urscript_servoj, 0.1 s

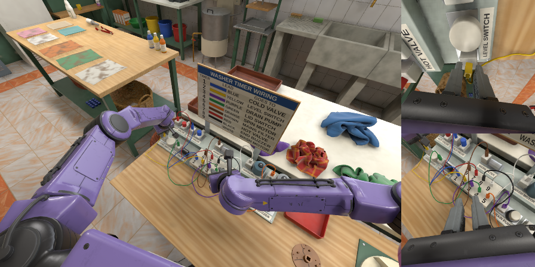R joints 84 23 73 122 7 79 63, 432 64 226, 59 35 -73, 51 -86 0, 18. L joints 84 26 37 42 96 51 -119, 655 419 67, 20 28 -94, -81 58 0, 24. Torso joints 827. Base. Camera 125 25 799, 62 21 -76, 32 -95 0
servoj([1.4620, 0.3993, 1.2704, 2.1260, 0.1232, 1.3834, 1.1018]) # right
rq_move(207) # right
servoj([1.4740, 0.4466, 0.6529, 0.7341, 1.6690, 0.8973, -2.0842]) # left
rq_move(191) # left
set_torso([0.827])
set_base([0.000, 0.000, 0.0000])

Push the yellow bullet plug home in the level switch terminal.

servoj([1.4614, 0.3986, 1.2704, 2.1238, 0.1239, 1.3822, 1.1014]) # right
servoj([1.4739, 0.4481, 0.6532, 0.7356, 1.6692, 0.8955, -2.0839]) # left
set_base([0.000, 0.000, 0.0002])
